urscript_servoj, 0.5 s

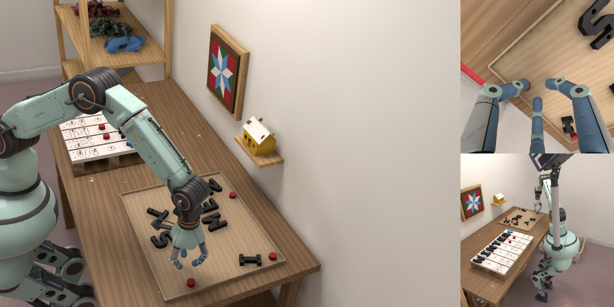R joints 53 42 82 10 51 -80, 333 -461 70, 0 2 -100, 93 37 1, 32, tips 0 -24 147, 21 12 147, -20 12 146. Torso joints 246. Base. Camera -41 -1250 1077, 42 70 -58, 88 -46 9
servoj([0.9179, 0.7308, 1.4392, 0.1787, 0.8928, -1.4046])
rq_move(198)
set_thumb([0.000, -0.024, 0.147])
set_index([0.021, 0.012, 0.147])
set_middle([-0.020, 0.012, 0.146])
set_torso([0.246])
set_base([0.000, 0.000, 0.0000])

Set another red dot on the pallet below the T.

servoj([0.9440, 0.8339, 1.3012, 0.1737, 0.9220, -1.4224])
rq_move(199)
set_index([0.020, 0.012, 0.147])
